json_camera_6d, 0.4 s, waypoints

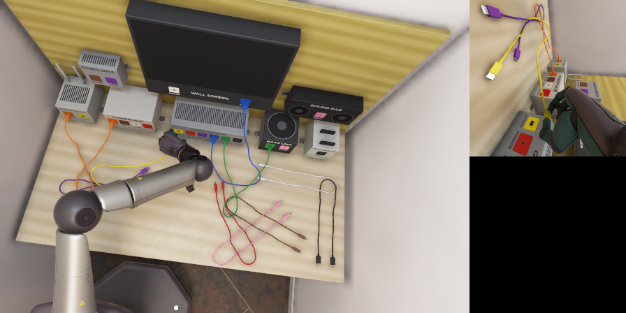R -214 -65 1107, 1 -47 88, -99 -15 -6, 3, tips 18 34 106, 18 59 108, 7 45 62, -11 43 56, -22 42 50. Base. Camera 1158, 11 -31 -94
{"arm": {"position": [-0.214, -0.065, 1.107], "rotation": [-0.164, 0.870, 0.465, -0.986, -0.151, -0.065], "gripper": 0.003, "thumb": [0.018, 0.034, 0.106], "index": [0.018, 0.059, 0.108], "middle": [0.007, 0.045, 0.062], "ring": [-0.011, 0.043, 0.056], "little": [-0.022, 0.042, 0.050]}, "base": [0.000, 0.000, 0.000]}

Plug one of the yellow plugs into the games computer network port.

{"arm": {"position": [-0.214, -0.067, 1.108], "rotation": [-0.162, 0.869, 0.467, -0.987, -0.150, -0.064], "gripper": 0.000, "thumb": [0.019, 0.043, 0.102], "index": [0.020, 0.050, 0.103], "middle": [0.007, 0.045, 0.062], "ring": [-0.010, 0.042, 0.056], "little": [-0.022, 0.042, 0.050]}, "base": [0.000, 0.000, 0.000]}
